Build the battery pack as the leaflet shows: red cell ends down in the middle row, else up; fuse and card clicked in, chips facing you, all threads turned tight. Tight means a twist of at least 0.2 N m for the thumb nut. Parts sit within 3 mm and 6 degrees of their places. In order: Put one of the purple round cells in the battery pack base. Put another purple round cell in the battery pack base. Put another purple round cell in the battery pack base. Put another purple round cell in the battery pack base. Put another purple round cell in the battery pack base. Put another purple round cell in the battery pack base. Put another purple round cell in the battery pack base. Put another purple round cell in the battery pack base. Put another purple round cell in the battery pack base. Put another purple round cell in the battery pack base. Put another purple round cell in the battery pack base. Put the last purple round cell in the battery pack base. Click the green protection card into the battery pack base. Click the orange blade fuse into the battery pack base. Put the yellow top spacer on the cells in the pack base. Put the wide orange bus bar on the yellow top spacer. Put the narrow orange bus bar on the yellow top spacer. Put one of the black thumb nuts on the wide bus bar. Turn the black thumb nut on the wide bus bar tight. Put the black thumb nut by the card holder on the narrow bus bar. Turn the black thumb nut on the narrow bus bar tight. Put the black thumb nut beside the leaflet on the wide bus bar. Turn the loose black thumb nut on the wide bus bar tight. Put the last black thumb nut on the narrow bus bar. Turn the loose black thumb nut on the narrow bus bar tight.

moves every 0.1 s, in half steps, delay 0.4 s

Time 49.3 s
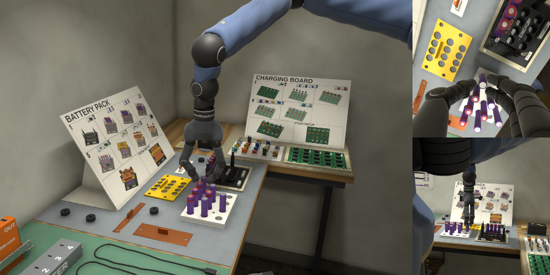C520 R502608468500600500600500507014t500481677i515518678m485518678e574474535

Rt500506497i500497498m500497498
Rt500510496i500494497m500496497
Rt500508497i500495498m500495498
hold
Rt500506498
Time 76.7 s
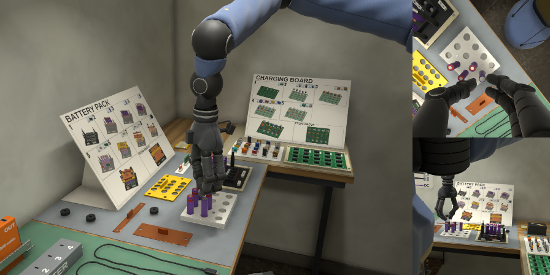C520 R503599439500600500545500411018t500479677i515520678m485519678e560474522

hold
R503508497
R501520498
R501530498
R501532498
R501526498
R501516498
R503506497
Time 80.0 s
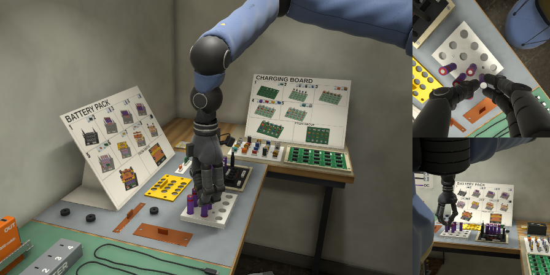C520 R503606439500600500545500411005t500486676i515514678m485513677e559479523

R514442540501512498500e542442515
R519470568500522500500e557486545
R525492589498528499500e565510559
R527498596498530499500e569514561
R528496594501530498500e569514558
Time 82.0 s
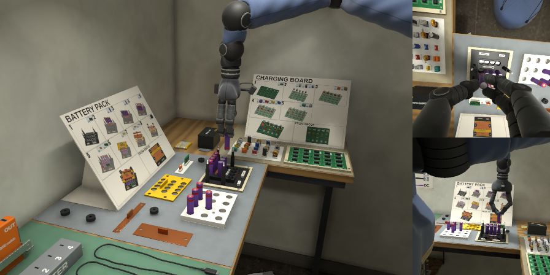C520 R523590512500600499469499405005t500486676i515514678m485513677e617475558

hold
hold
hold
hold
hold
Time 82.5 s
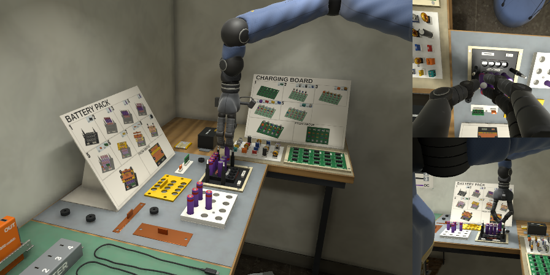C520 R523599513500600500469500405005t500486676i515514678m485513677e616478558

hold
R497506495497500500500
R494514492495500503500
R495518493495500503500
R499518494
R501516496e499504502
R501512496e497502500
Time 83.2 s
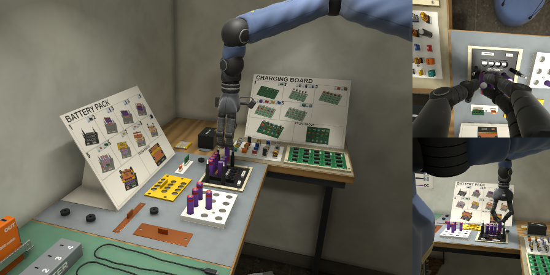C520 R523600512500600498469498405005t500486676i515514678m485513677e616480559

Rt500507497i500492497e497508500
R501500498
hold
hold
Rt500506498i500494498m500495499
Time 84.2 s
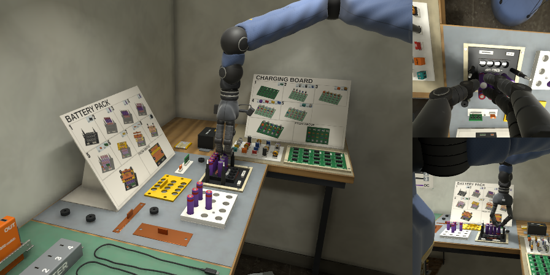C520 R522605512498600497469496405006t500486676i515514678m485513678e615482559

hold
Rt500498500
hold
hold
R501494496
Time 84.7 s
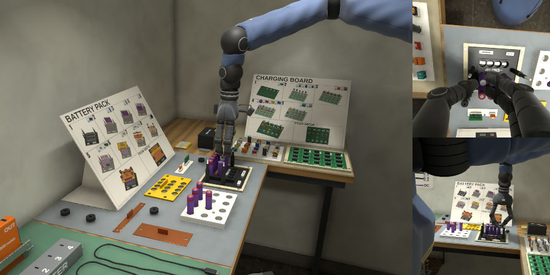C520 R522605512498600497469496405013t500482676i515517678m485517678e615482559

R501482493
R497468487500496500500
R487460466500484500500t500499500m500501500
R478460440501472498500e454470477
R470474423501464498500i500501500e433472468
R467486418501462498500e429480467
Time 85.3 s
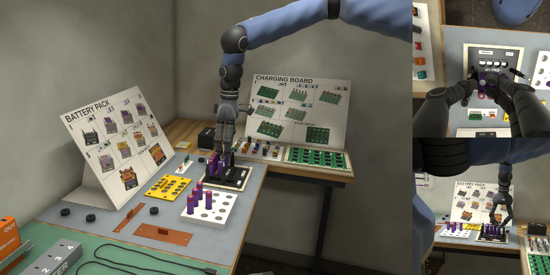C520 R522603511498600497469496405016t500480676i515519678m485518678e615480559

R467498418503462500500e429488467
R467500418502460501500e430488462
R470502418500460500500
R468500416500460500500
R468502416502460501500
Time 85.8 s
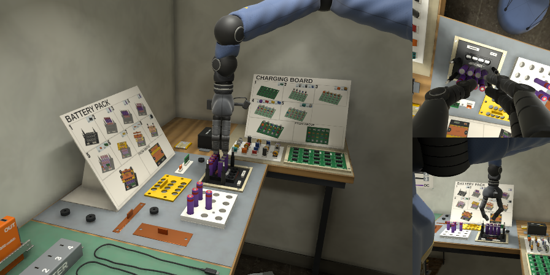C520 R515596494500600497497497400017t500480676i515519678m485519678e599473550

R467502415502460501500e430492452
R467502415502462501500e431488448
R468500416502462501500
R468502416502460501500
R469502419500460500500
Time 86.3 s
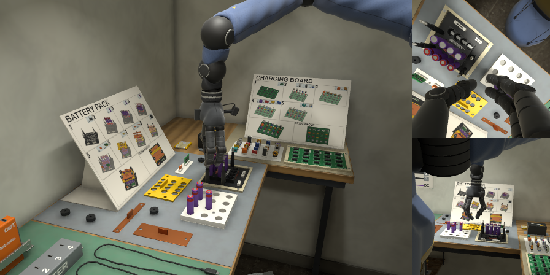C520 R506598473501600499534499406018t500480676i515520678m485519678e580470538

R470502423500464500500e446498449
R474500434500470503500e456494453
R484498450500478503500
R492498470499486502500
hold
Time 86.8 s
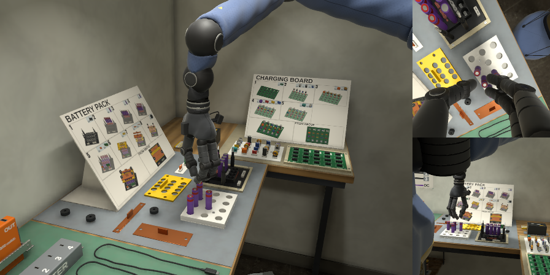C520 R497599451501600500565499424018t500480676i515520678m485519678e562468522

R501498496500498500500
hold
hold
hold
hold
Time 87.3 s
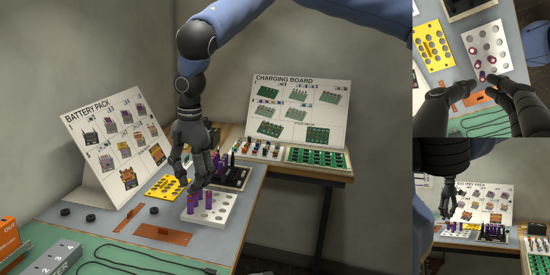C520 R494599442500600500576500435018t500480676i515520678m485519678e558467517

hold
R500508497
R500520497
R500528497
R500532497
R501526498
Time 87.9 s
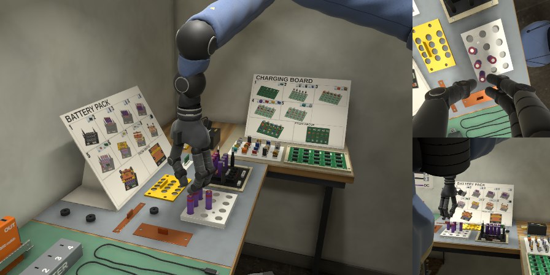C520 R494600442500600500576500435018t500480676i515520678m485519678e557468517

R501516498
hold
R503500497
hold
hold
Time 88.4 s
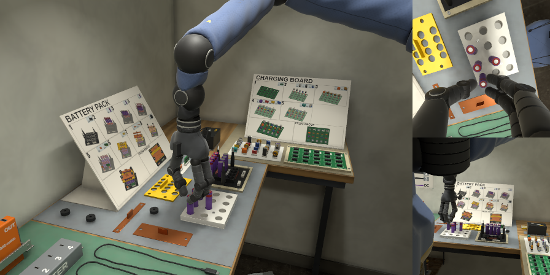C520 R493607442500600500576500435018t500480676i515520678m485519678e555473517

Rt500503500i500496500m500496500
Rt500504500i500495500
Rt500504500m500495500
Rt500504500i500495500m500495500
Rt500504500i500495500m500495500
Rt500499500i500499500m500499500
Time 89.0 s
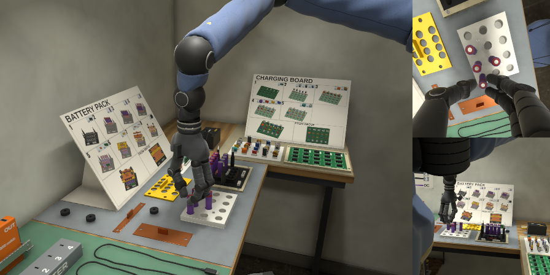C520 R494608442500600500576500435015t500481676i515518678m485517678e555473517

Rt500503499i500498499m500498499
Rt500507497i500496498m500496498
Rt500510496i500493497m500493497
hold
Rt500507497
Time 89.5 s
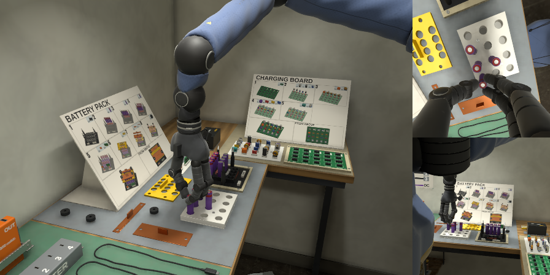C520 R494608442500600500576500435008t500483677i515514678m485513678e555473517

Rt500505498i500495498m500496499
hold
hold
R500494497
R501480496
R503462497e509478502
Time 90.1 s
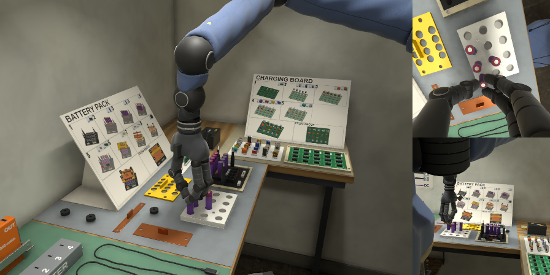C520 R494608442500600500576500435005t500486676i515513678m485512678e555473517

R503432497e516458500
R503406500e524446502
R509410508500494500500e531452510
R518430523500488500500t500507498i500494498m500495498e537464521
R531458544501476498500t500508497i500493497m500494498e546476533
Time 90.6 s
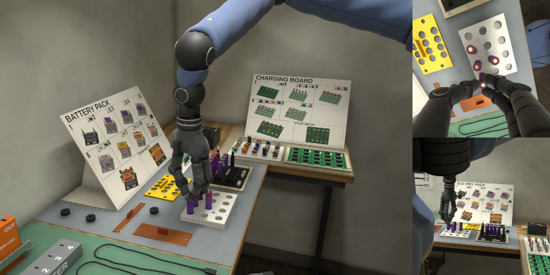C520 R494603442500600500576500435005t500485676i515513678m485512678e557468517

R541482563501466498500e554488545
R549494572501462498500t500509496i500492497e562496554
R551496574500460500500e567494554
R552498572500460500500
R550496571501460498500
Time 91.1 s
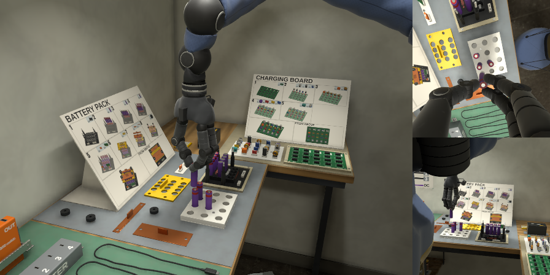C520 R498585449500600500584500445005t500486676i515513678m485512678e569458524

R549496572503460500500
R549498572503462500500e571504546
R552496575501462498500e575504544
R552496572501460498500e575506542
R547504565501464498500e566512537
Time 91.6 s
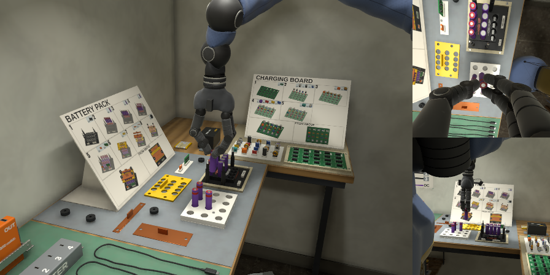C520 R511585469500600500598500479004t500486676i515513678m485512678e588457538

R538516555501470498500e550518531
R523540535503480500500e524536525
R510560513e501564524
R504558501e492564519
R501536498500500500500e494538510
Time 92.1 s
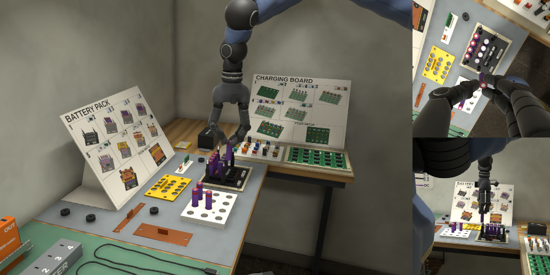C520 R524586489500600499599500514004t500486676i515513678m485512678e606459549

R501512496
R501500496
hold
hold
hold
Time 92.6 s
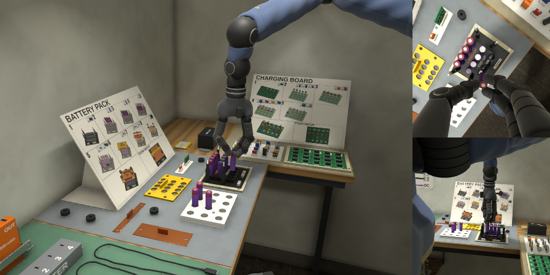C520 R526598493500600500598500520004t500486676i515513678m485512678e605469552

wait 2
R497506495500500497500
R491514495499500494500
R491520495501500493500
R494518498
R498516496
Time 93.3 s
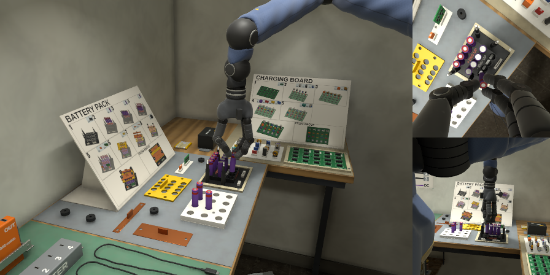C520 R526599492500600500598500520004t500486676i515513678m485512678e604470552

R503514497
R503514497
R501512498
R501506498
hold
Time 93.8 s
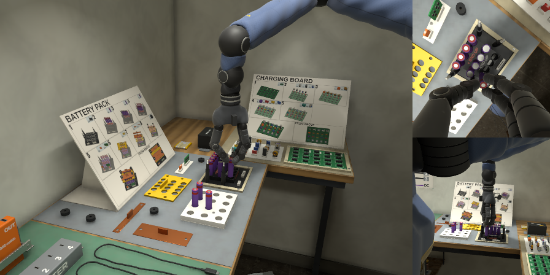C520 R524604492504600500598496520004t500486676i515513678m485512678e600471550

hold
Rt500506498i500494498m500495498
Rt500502499i500498499m500498499
Rt500499500i500501500m500501500
Rt500498500i500502500m500502500
Rt500497500i500503500m500504500
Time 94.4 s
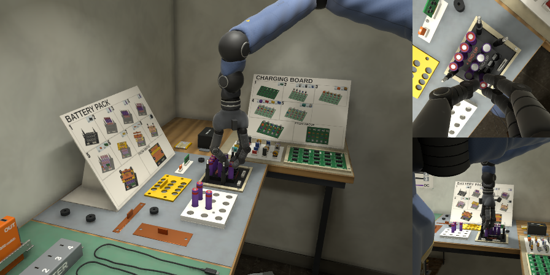C520 R524607492504600500598496520004t500486676i515513678m485512678e599473550

Rt500496500i500504500m500505500
Rt500497500i500504500
Rm500503500
Rm500503500
Rt500499500m500502500
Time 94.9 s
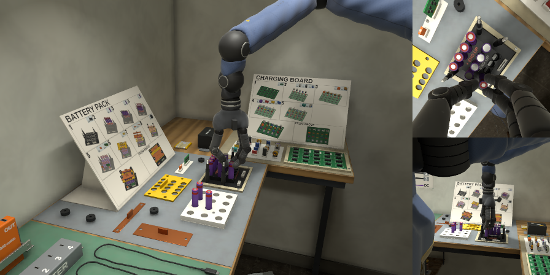C520 R524607492504600500598496520009t500484676i515515678m485514678e599473550

R500494497
R500484497t500499500
R501470496
R501450493e510476498
R493438486e506466492
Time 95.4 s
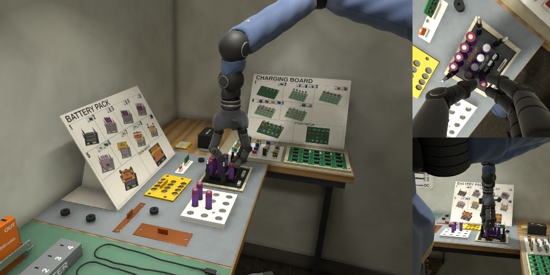C520 R524607492504600500598496520017t500480676i515519678m485519678e599473550

R477454468e480476483
R463478448500500500500e452490473
R450498432502500501500e431496464
R442508423500500503500e424502457
R439510417499500504500e422506453
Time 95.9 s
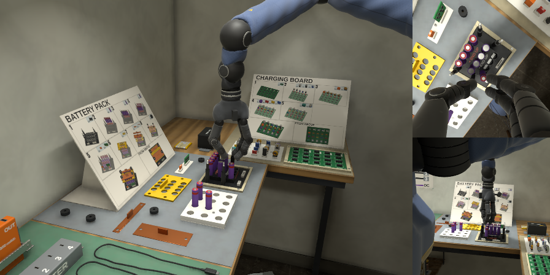C520 R523596490503600500598497520017t500480676i515519678m485520678e599467548

R443510418e426510454
R451508428500500503500e435514459
R458506438499500504500e449512465
R471506457e465506473
R481500473e479508485
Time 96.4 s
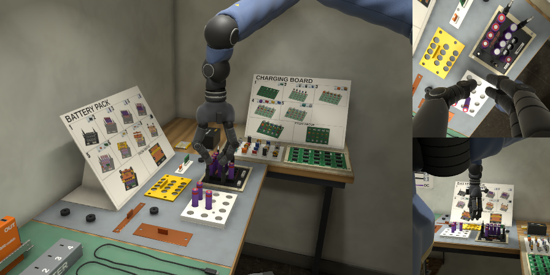C520 R509597471502600500598498520017t500480676i515519678m485520678e578466536

R493498486e491508495
hold
hold
hold
hold
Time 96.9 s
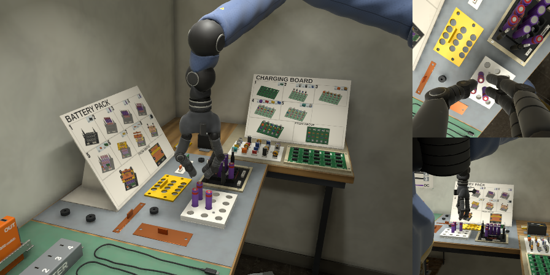C520 R500599460501600500598499520017t500480676i515519678m485520678e570467529

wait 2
R500508497
R500520497
R500528497
R500532497
R501526498
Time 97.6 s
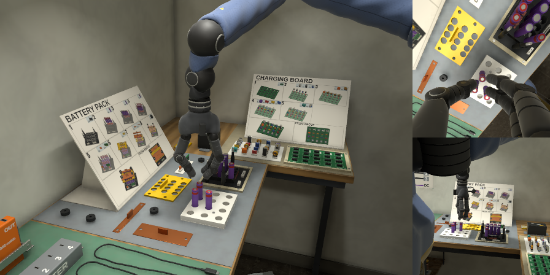C520 R499599459500600500598500520017t500480676i515519678m485520678e569468529

R501516498
R501506498
hold
hold
Rt500503500i500496500m500496500
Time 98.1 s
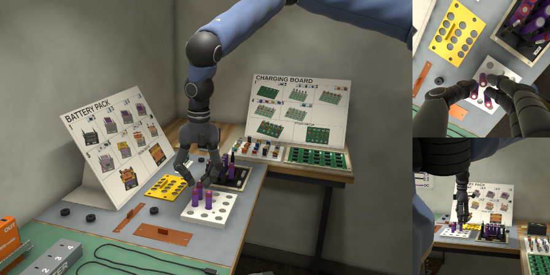C520 R499607459500600500598500520017t500480676i515519678m485520678e567472529

Rt500504500i500495500m500495500
Ri500495500m500495500
Rt500504500i500495500m500495500
Rt500504500i500495500m500495500
Rt500499500i500495500m500499500
Ri500494499
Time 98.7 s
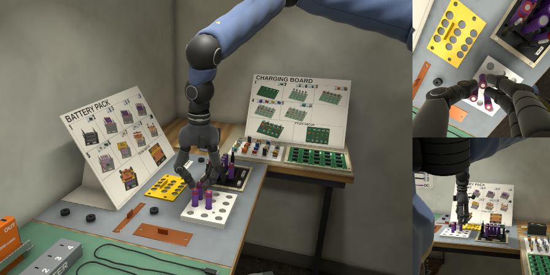C520 R499608459500600500598500520011t500483676i515516678m485516678e567473529

Rt500503499i500498499m500497499
Rt500507498i500496498m500495498
Rt500509497i500495497m500493498
Ri500494497
hold
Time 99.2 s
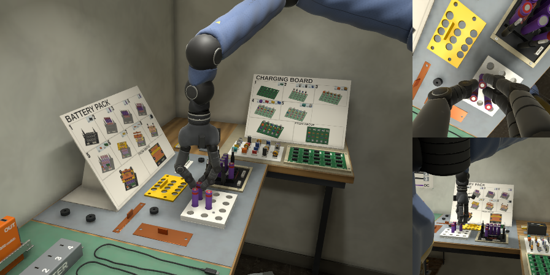C520 R499608459500600500598500520008t500482677i515511679m485513678e567473529

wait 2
Ri500494498
Rt500508497m500494497
R503494497
R503482497
R504466501
R513442513t500508497m500493497e528470513
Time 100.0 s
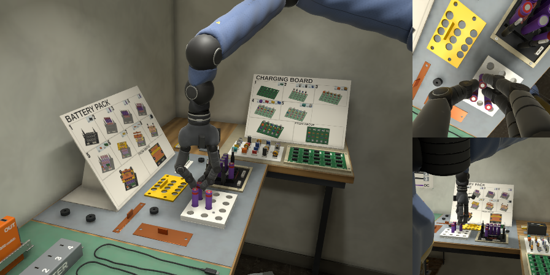C520 R499608459500600500598500520005t500484676i515511678m485512678e567473529

R525424529e547456521
R540424546t500509496i500493497
R551432561m500492497
R558446572
R559458576501500498500t500509497e588488550
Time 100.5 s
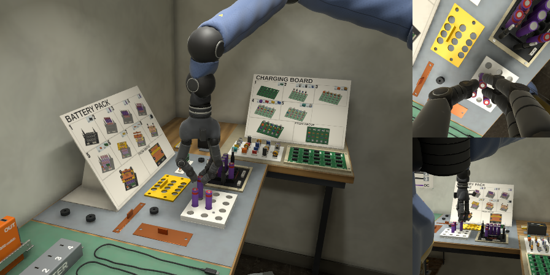C520 R501599462500600500598500520005t500485676i515511678m485512678e574466532

R561470577e588494547
R562478578e589502546
R561504574
R554532566
R535556545
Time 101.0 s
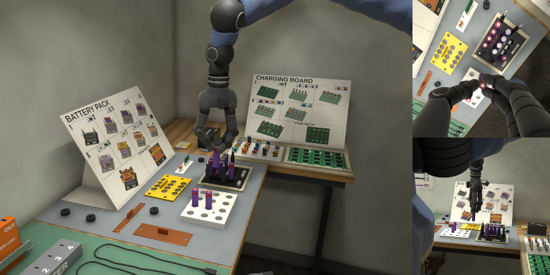C520 R515585480499600500598501520004t500485676i515511678m485512678e597460545

R519564524e510534516
R508554506
R503532500
R503512497
hold
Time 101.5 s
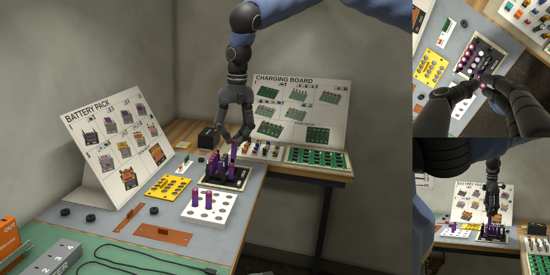C520 R527592497500600499598500520004t500485676i515511678m485512678e611468554

R501496498
hold
hold
hold
hold
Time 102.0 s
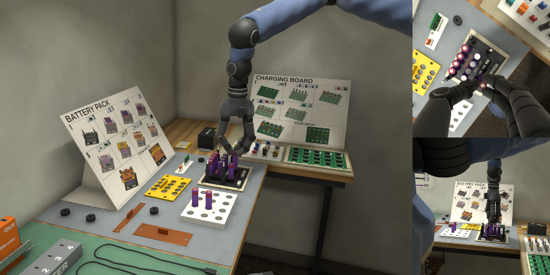C520 R528599497500600500598500520004t500485676i515511678m485512678e610470554

R495504496
R493512496
R493518496501500498500
R495518496
R498516496
R501514498
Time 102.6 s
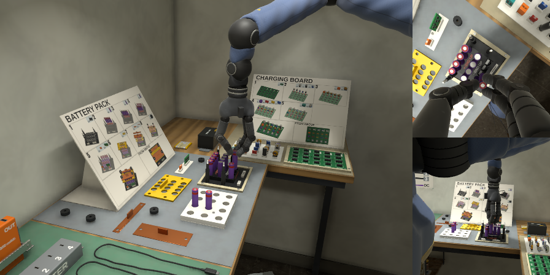C520 R527600497500600500598500520004t500485676i515511678m485512678e608471554

R503512500
R501510498
hold
hold
hold
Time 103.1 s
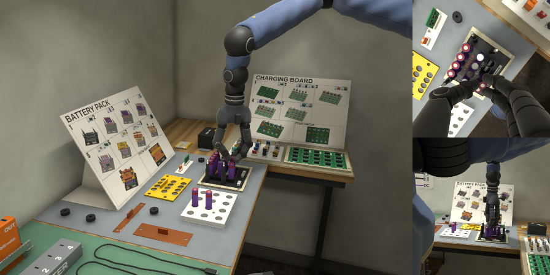C520 R526605497501600500598499520004t500485676i515511678m485512678e606473553

Rt500505499i500496499m500496499
R501498498t500499500i500499500m500499500
Rt500499500i500502500m500501500
Rt500497500i500503500m500503500
Rt500497499i500504499m500504499
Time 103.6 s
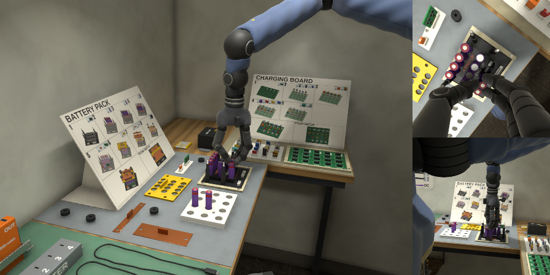C520 R526606497501600500598499520004t500485676i515511678m485512678e605474553

Rt500495500i500507500m500506500
Rt500497500i500507500m500506500
Ri500507500m500505500
Ri500502500m500502500
Rm500499500
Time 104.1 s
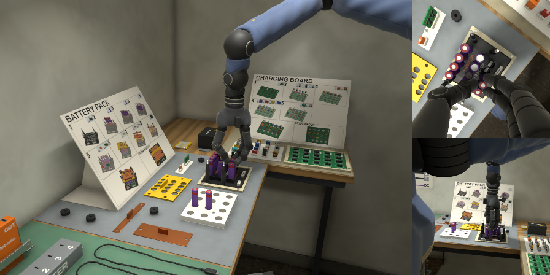C520 R526606497501600500598499520011t500481676i515514678m485515678e605474553

R503488497i500498500m500499500
R503472497i500499500
R496460486
R489454467e483474486
R476462438e458470473
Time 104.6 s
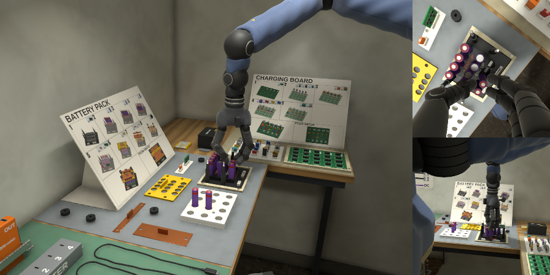C520 R526606497501600500598499520019t500479677i515521678m485520678e606474554

R465482414e430482462
R460500399e414494454
R458504394e412500453
R461502394499500502500e416502448
R461500397e420500446
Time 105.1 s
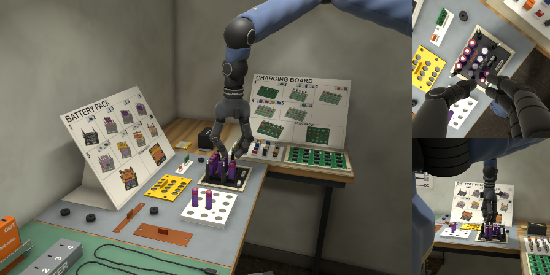C520 R523597488501600500598499520018t500479677i515520678m485520678e597467548

R461500400e422502443
R463502407e430506447
R472502424e447508458
R483500449
R492498472
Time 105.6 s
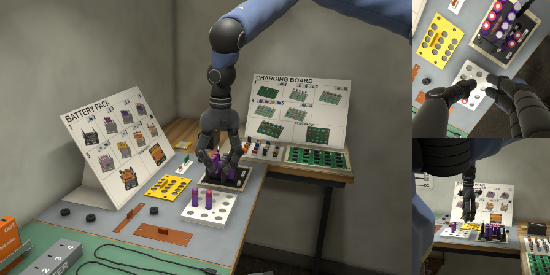C520 R511598461501600501598499520018t500479677i515520678m485520678e574466532

hold
hold
hold
hold
hold
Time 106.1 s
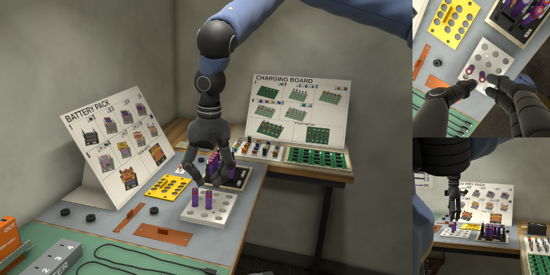C520 R506599447500600501598499520018t500479677i515520678m485520678e565466524

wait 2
R501508498
R501520498
R501530498
R500530497
R501524496
